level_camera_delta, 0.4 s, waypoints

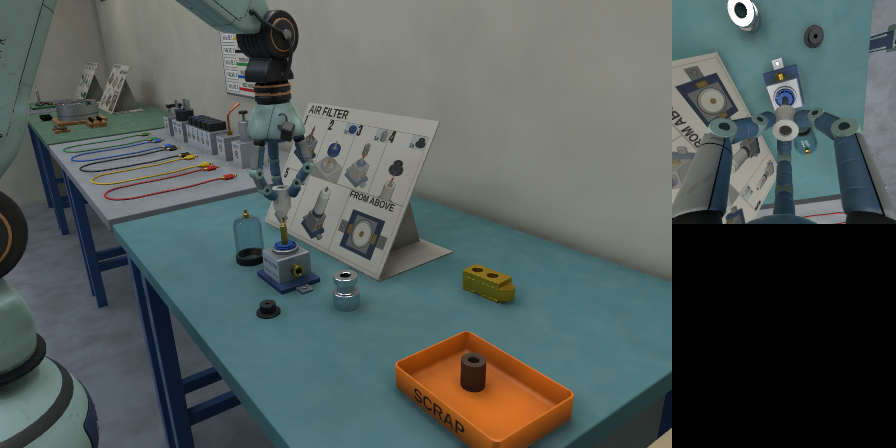R -109 265 890, 0 100 0, -98 0 21, 24, tips 0 -19 146, 19 11 145, -17 10 146. Base. Camera 439, -2 35 94, 100 6 0

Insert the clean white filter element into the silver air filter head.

R496528504501500501485t500509496i489494495m513493493 B500500500
